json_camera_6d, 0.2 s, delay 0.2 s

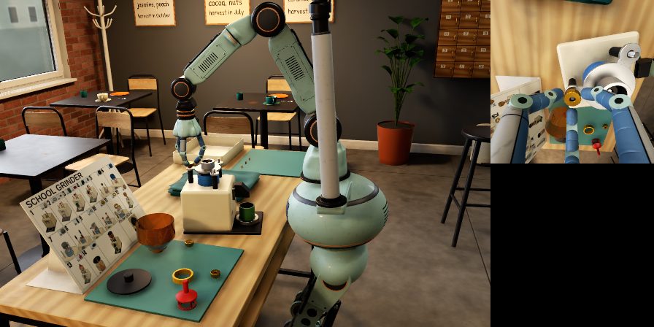R -193 -11 1564, 3 95 32, 73 20 -66, 31, tips 0 -24 146, 21 11 147, -20 11 146. Base. Camera 738, -3 -94 -33
{"arm": {"position": [-0.193, -0.011, 1.564], "rotation": [0.685, -0.255, 0.682, 0.727, 0.200, -0.657], "gripper": 0.031, "thumb": [0.000, -0.024, 0.146], "index": [0.021, 0.011, 0.147], "middle": [-0.020, 0.011, 0.146]}, "base": [0.000, 0.000, 0.000]}

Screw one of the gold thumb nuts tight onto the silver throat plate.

{"arm": {"position": [-0.193, -0.009, 1.564], "rotation": [0.332, -0.315, 0.889, 0.943, 0.077, -0.325], "gripper": 0.021, "thumb": [0.000, -0.019, 0.146], "index": [0.015, 0.009, 0.147], "middle": [-0.015, 0.009, 0.146]}, "base": [0.000, 0.000, 0.000]}
